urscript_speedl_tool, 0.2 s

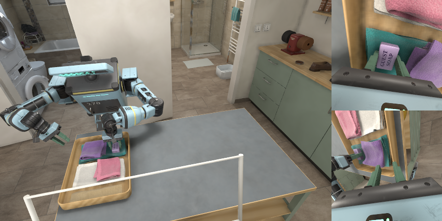R -617 784 779, 53 85 5, -83 53 -17, 33. L -344 874 810, 0 100 1, -99 0 -16, 44. Base. Camera 910, -3 60 80, 100 4 0

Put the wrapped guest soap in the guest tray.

speedl(in_tool([0.000, 0.000, 0.000, 0.00, 0.00, 0.00]), a=5) # right
rq_move(178) # right
speedl(in_tool([-0.001, -0.003, -0.001, 0.00, 0.04, -0.04]), a=5) # left
rq_move(110) # left
set_base([0.000, 0.000, 0.00])
